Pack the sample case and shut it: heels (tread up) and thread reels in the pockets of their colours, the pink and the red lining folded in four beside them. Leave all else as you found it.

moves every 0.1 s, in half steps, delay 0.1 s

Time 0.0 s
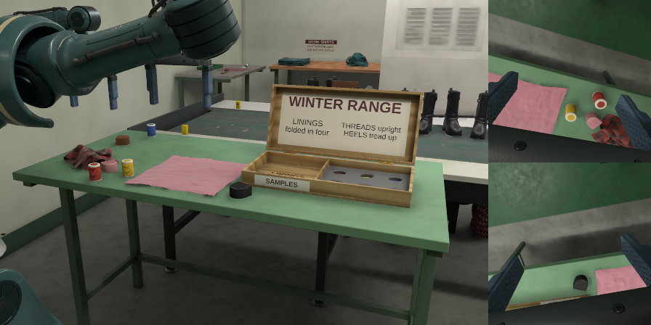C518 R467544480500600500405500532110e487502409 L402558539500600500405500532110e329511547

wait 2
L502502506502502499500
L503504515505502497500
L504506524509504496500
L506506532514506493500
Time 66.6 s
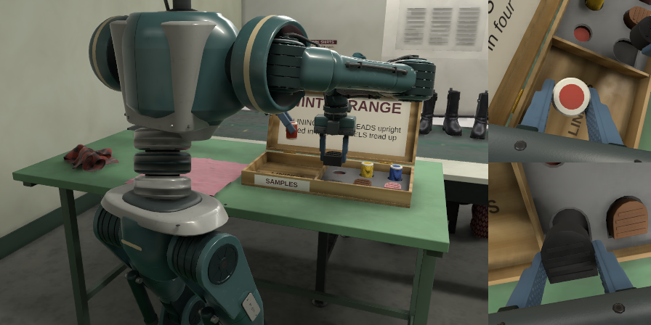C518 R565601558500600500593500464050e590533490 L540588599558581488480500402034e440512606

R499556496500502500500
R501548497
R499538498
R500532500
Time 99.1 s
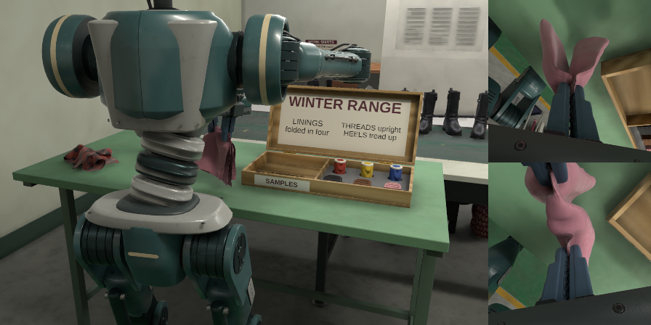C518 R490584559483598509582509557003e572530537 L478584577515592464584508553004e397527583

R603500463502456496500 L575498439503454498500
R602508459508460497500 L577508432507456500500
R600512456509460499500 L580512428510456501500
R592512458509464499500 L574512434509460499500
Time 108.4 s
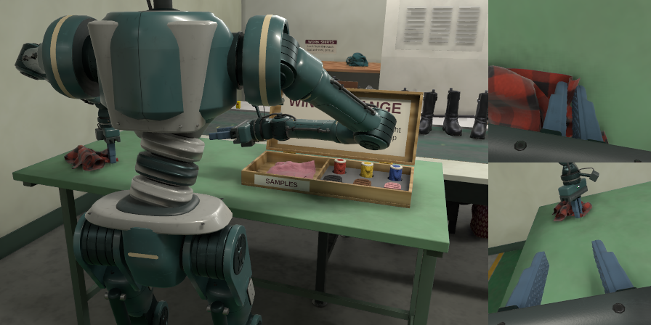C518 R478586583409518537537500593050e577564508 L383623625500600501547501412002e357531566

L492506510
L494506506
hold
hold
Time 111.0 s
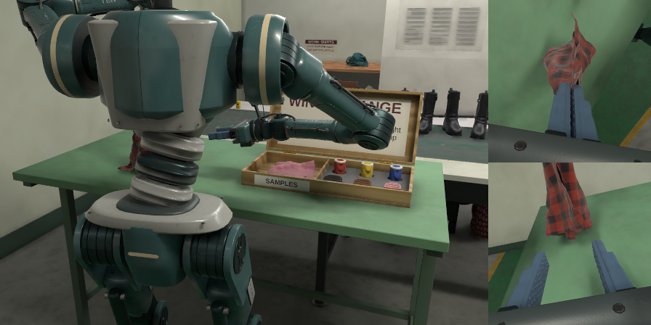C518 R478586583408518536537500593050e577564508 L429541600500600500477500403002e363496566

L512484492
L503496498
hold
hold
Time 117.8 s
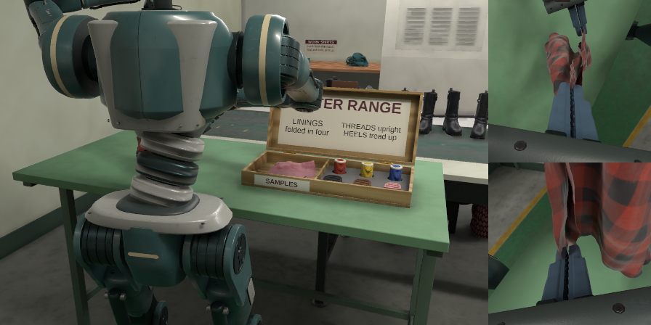C518 R444591590418553480477501597002e542551550 L433536598500600500474500403002e366493566

R510486486503506491500 L488504493500470500500
R514480481506508487500 L483506489500456500500
R519474478505510482500 L478508488500444500500
R521470474503512479500 L476510485500438500500e475498480
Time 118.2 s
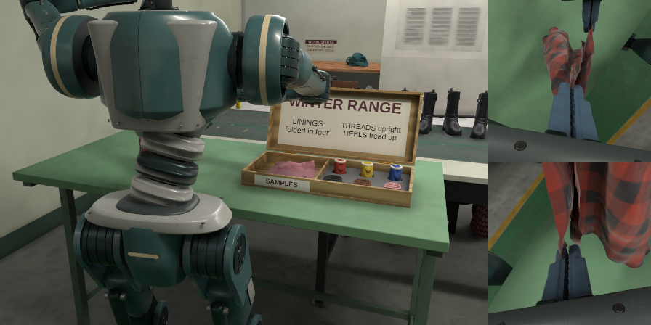C518 R447587586422561487483500598002e549543550 L430537596500600500503500400002e363494564

R525470472503514479500 L473510484500434500500e474496479
R523470470503514479500 L475510483500434500500e475498480
R523470470502512477500 L476510485500434500500e476502482
R525470472502512477500 L474510486500432500500e477502479
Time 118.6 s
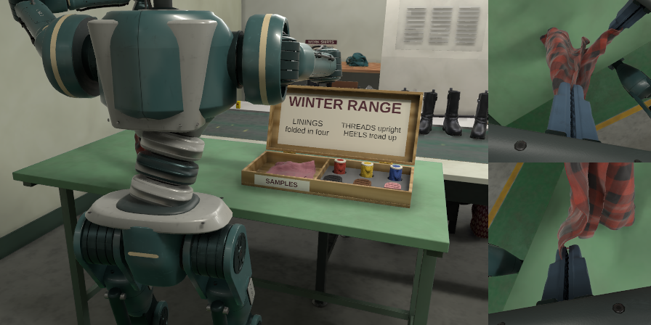C518 R451582581430572494491500600002e554532550 L425539593500600500543500410002e359493561

R525470472502514477500 L474510486500432500500
R525468472500514478500 L476510485500432500500
R523468470500514478500 L474510486500434500500
R526470471499514477500 L474512486498434501500
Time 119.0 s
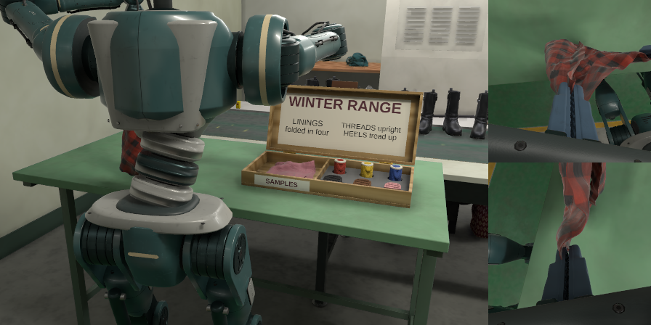C518 R456575574443582500501500600002e556517550 L420541590500600500581500441002e354494557

R523470470499514477500e490430492 L476510485500434500500
R520468472497512478500 L479510483500434500500
R516470473498512479500 L483510482500436500500
R514470474498512479500 L486510483500436500500e485502481
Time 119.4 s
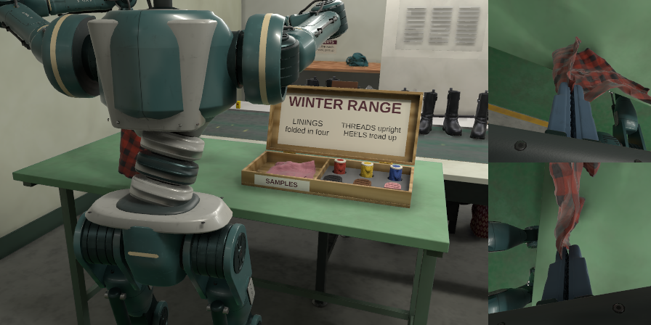C518 R460569568457590504510500600002e554503548 L415544586500600500599500485002e349496553

R512470475498512479500 L488508482500438500500e488498482
R510470475497514481500 L488508479500438500500
R510470475496514479500 L490510481500438500500
R510470475496512479500 L490510481498438501500
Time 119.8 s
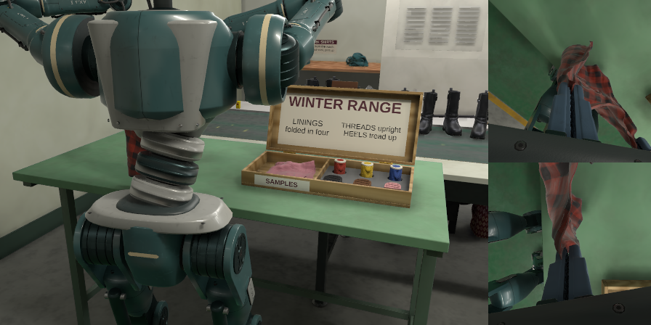C518 R463562562473596506521500598002e548490546 L412546582500600500594500535002e345497549

R508468476495512482500 L490510481498438501500
R510468475495512482500 L490510481500438500500
R510468475494512480500 L491508482500438500500
R510470475494512480500 L491508482500440500500e489500483
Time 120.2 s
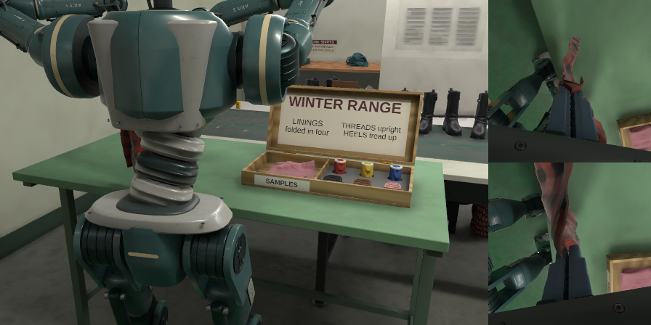C518 R465555556488599504529500596002e543483544 L410548578500600500569500572002e343499546

R509474477495512482500 L489508483500444500500
R508476480495510484500 L492508484500452500500
R505482485496508491500 L495506489500466500500
R502490492498504494500 L497504495500478500500
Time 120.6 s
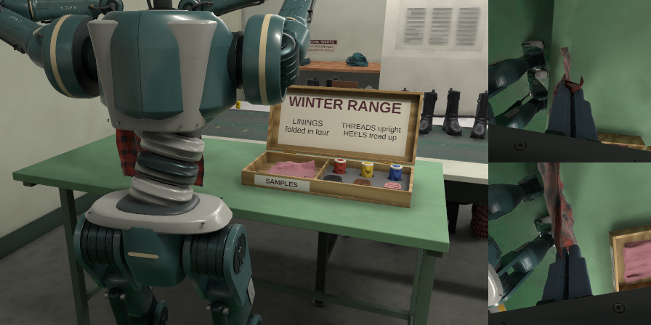C518 R466550552498600501535500594002e539479543 L408549575500600500543500590002e341499544

R502496496498502497500
L499500498500496500500
hold
hold
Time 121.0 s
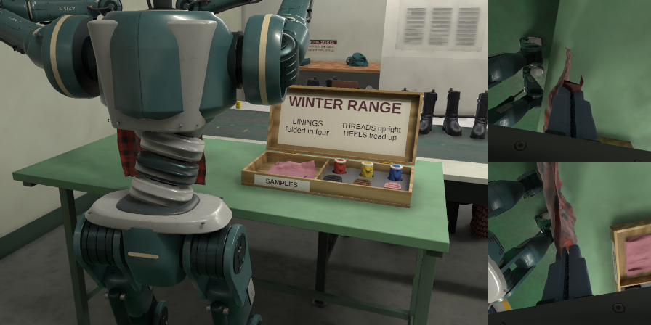C518 R467549551500600500536500593002e538477542 L408550574500600500536500593002e340500543

hold
hold
hold
hold
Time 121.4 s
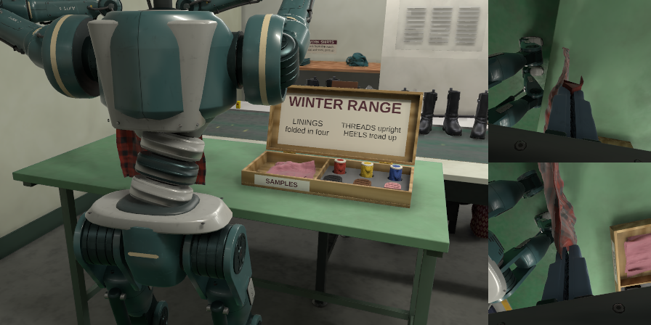C518 R467549551500600500536500593002e538477542 L408550574500600500536500593002e340500543

hold
hold
hold
hold
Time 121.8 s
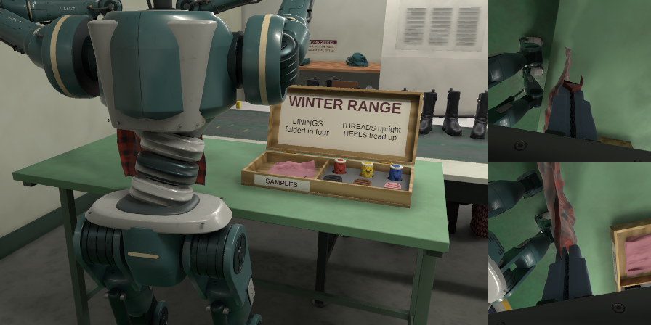C518 R467549551500600500536500593002e538478542 L408550574500600500536500593002e340500543

hold
hold
hold
hold
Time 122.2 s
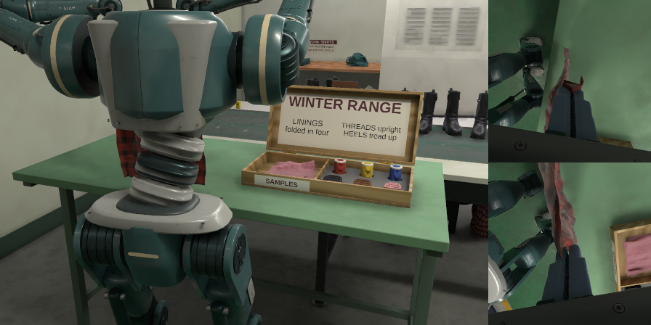C518 R467549551500600500536500593002e538478542 L408550574500600500536500593002e340500543

hold
hold
R504510509 L504510509
R508522523 L508522523
R517540544e506520513 L517540544
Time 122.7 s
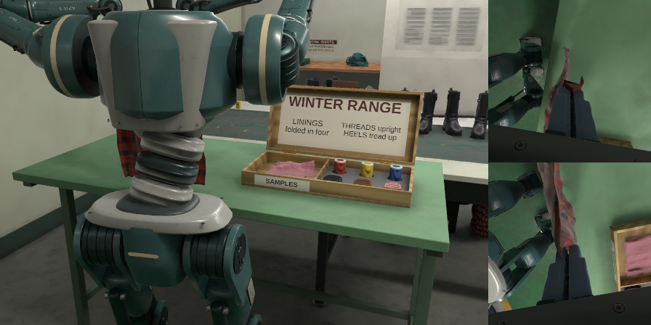C518 R467550552500600500536500593002e538478543 L408550575500600500536500593002e341500543

R522552559498500501500 L525554560497500499500
R528562572495500503500 L530562574494500502500
R532564582491500504500 L532564582491500504500
R533562586486500504500 L535560585489500505500
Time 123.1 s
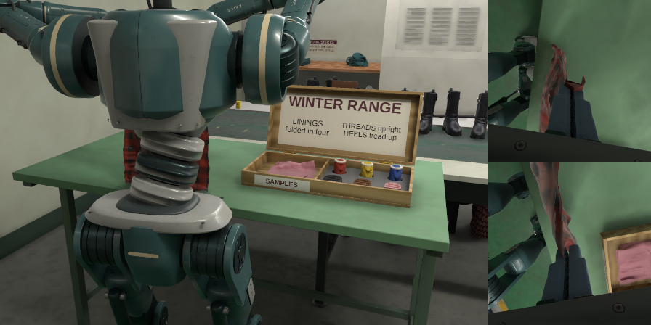C518 R471560563499600498536503593002e541485547 L413560586499600497537503593002e348499553

R533558586484500505500 L536558587486500504500e582504573
R533560583486502504500 L536560587486500504500e590510570
R533562583487502506500 L535562585486500504500e590530568
R531568580489500505500 L532568582489498505500e587542560
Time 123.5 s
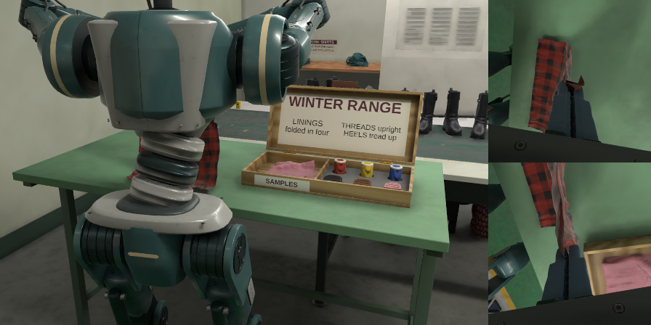C518 R478573581495599487536514592002e543499552 L420573604495599487536514592002e365499568

R529572577492500503500 L533574579492498503500
R528576575494500502500 L532576577494500502500
R527574573494500502500 L530576574494500502500
R524568568494500502500 L526570569495500503500
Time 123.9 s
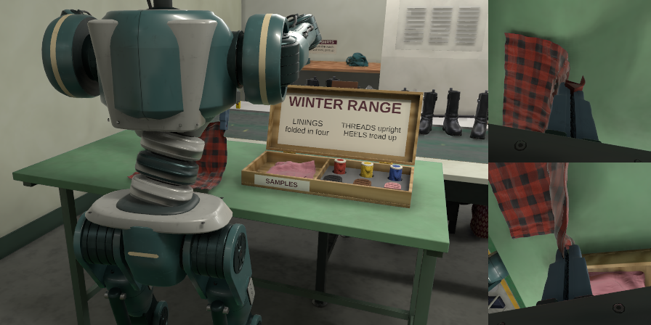C518 R486590600492597479536522591002e535518558 L427590623492597479535522591002e388514581

R521562561497500502500 L525564563497500502500
R515546545498500501500 L519548547497500502500
R510530529498500501500 L514532532
R501512509 L504512509500500500500
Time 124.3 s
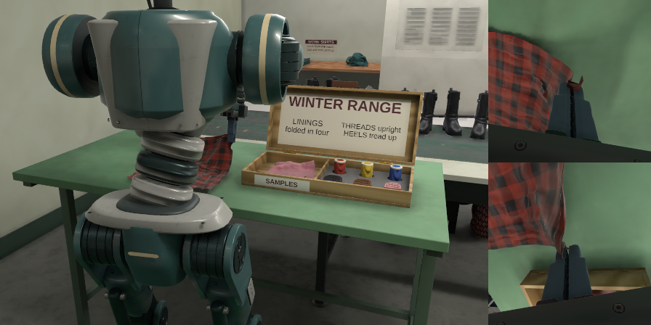C518 R490602612491597476535526590002e525529560 L432602635490597476535526590002e407528583

R492498488 L494498487
R487488470500500500500 L486486468497500499500
R484484458498500501500 L482482459
R484484461 L484484461
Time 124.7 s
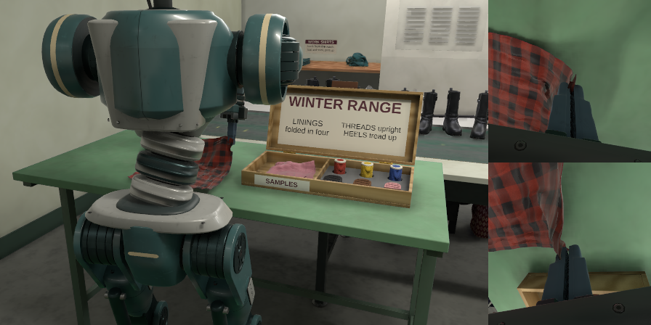C518 R489602608491597476535526590002e530526559 L430602631490596475535526590002e399523583

R486488468497500502500 L488488467498500501500
R492494481 L494494480
R498498494 L497498492
hold
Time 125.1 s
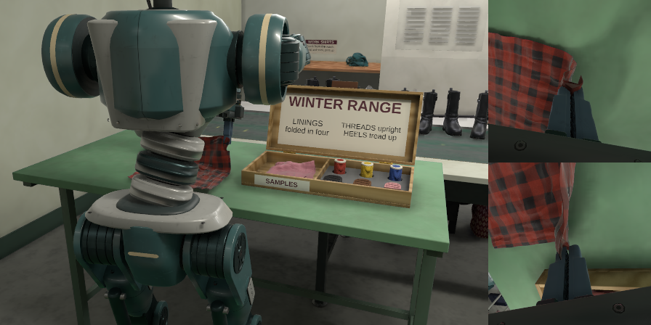C518 R487599603490596475535527590002e533524559 L428600625490596475535527590002e393520582

hold
hold
hold
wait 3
R497498488507500496500 L497498488506500498500
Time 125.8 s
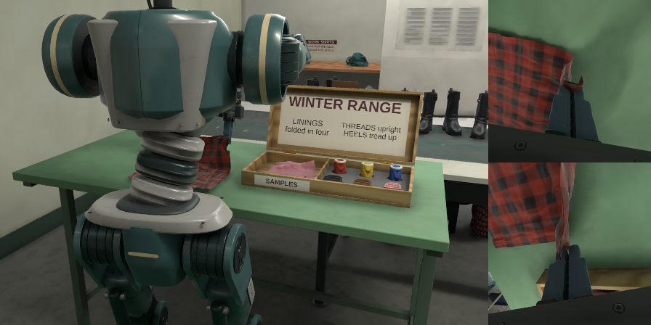C518 R487599603490596474535528590002e533524559 L428600625490596475535527590002e393520582

R492496474514500493500 L492496474514500496500
R490494456523500492500e532446491 L487492458523500492500
R487492444529500490500e532436486 L484492443530500487500e406452466
R482498433534500487500 L481500431533500485500e395468454
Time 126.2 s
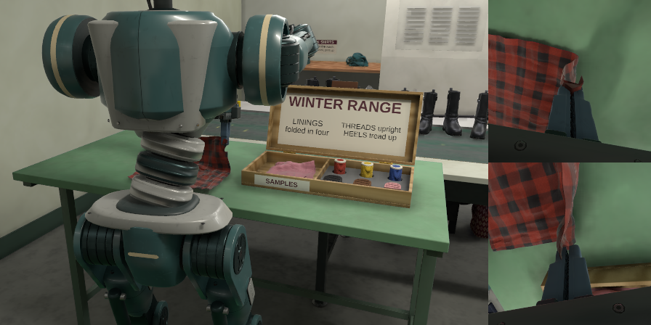C518 R485599596495599487536514592002e537518557 L426599619494599487536514592002e383515580

R475508426539500486500 L479508425537500483500e389496444
R470522422541500485500 L475522423539500484500e389528437
R469528424539500486500 L475528426539500484500e397550431
R470538426537500487500 L476538427538500485500e410566430
